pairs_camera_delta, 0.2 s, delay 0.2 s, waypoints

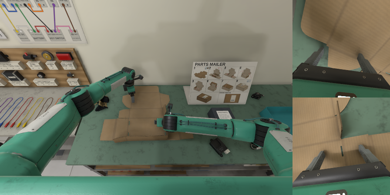R 115 158 806, -1 17 99, 100 -1 1, 100. L -113 -11 942, 1 68 74, 32 70 -64, 99. Base. Head 0 50. Camera 738, 0 -64 -77

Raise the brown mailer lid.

R: position x=+1 y=+13 z=+13 rotation rx=+0.9 ry=+0.5 rz=+0.5 | L: position x=+5 y=+15 z=-2 rotation rx=+0.3 ry=-0.1 rz=+0.1 | base forward=+0 left=+0 turn_left=+0.0
